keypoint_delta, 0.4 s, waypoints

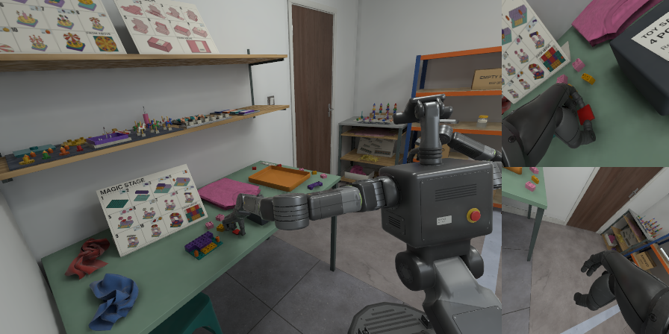R 830 514 1195, 0 100 0, -14 0 99, 44, tips 15 17 125, 24 76 125, 6 76 125, -10 40 66, -21 39 60. L -126 648 925, 0 100 0, 74 0 -67, 16, tips 17 -25 107, 18 -67 108, 7 -45 63, -10 -42 56, -22 -42 51. Base. Camera 648, -3 34 94, 100 9 0

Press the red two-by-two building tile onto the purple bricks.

R500500500500500496499500505t500500500i500500500m500500500r500501499l500500500 L450460470489500510511500490t500496498i501506498m500500500r501501500l500500499 B500500500
